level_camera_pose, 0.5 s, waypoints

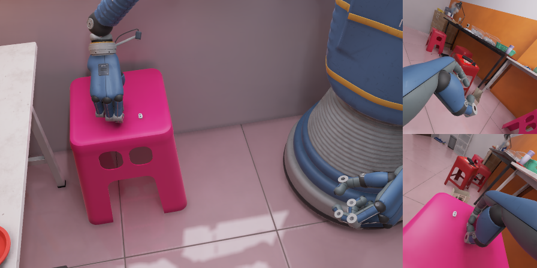R -295 1109 1037, 1 100 -5, 7 -5 -100, 0, tips 30 59 177, 33 90 179, 11 70 120, -19 65 106. L 356 1031 637, -85 48 21, 27 6 96, 19, tips 29 -44 176, 31 -106 178, 11 -71 119, -18 -65 107. Camera 1573, -1 76 65, 100 1 0
R426777509501600495507495400000t500500500i500500500m500500500r500500500 L589758409415548521527506596019t500500500i500500500m500500500r500500500

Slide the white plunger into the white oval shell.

R426778510501600495507495400000t501504497i500498498m500500491r500500492 L589758409415548521527506596018i499500500r500500501
